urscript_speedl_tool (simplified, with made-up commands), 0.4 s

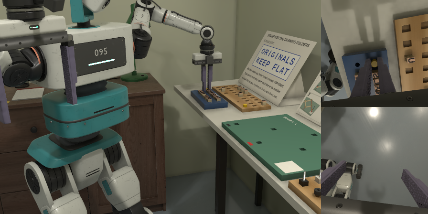R -240 212 634, 0 100 0, -70 0 -71, 128. L 204 461 1579, 0 100 0, 98 0 19, 14. Base. Camera 500, -1 33 94, 100 3 0

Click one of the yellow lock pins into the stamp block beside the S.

right: speedl(in_tool([0.000, 0.000, 0.000, 0.00, 0.00, 0.00]), a=5)
right: rq_move(0)
left: speedl(in_tool([0.000, 0.000, 0.000, 0.00, 0.00, -0.01]), a=5)
left: rq_move(195)
set_base([0.000, 0.000, 0.000])
